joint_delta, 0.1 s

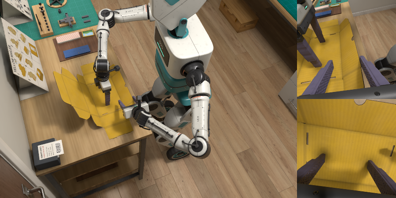R joints 84 14 -95 89 81 -83 70, 458 -13 15, 6 1 -100, -10 99 0, 114. L joints 52 70 -78 126 106 -33 125, 346 80 49, 11 -81 -57, -99 -9 -6, 72. Torso joints 315. Base. Camera 552 903 1424, -20 -49 -85, -95 30 5

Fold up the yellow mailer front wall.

R486496489492491513499501 L525479524461528467497498 T499 B500500500
